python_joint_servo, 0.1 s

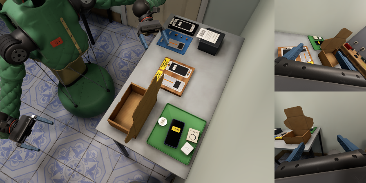R joints 4 39 32 143 -110 66 -4, 573 -401 170, 88 46 -14, 47 -88 8, 110. L joints 46 65 -25 141 49 -59 -119, 649 246 228, 87 -43 -26, -35 -89 29, 110. Torso joints 458. Base. Camera 1048 -255 996, -34 29 -89, 73 68 -6
right.servo_j([0.069, 0.675, 0.550, 2.488, -1.916, 1.153, -0.071])
right.gripper.move(0.110)
left.servo_j([0.805, 1.133, -0.433, 2.468, 0.851, -1.037, -2.081])
left.gripper.move(0.110)
torso.move(0.458)
base.move(0.000, 0.000, 0.000)

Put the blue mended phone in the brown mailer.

left.servo_j([0.806, 1.133, -0.433, 2.469, 0.852, -1.037, -2.082])
base.move(0.006, 0.047, -0.057)
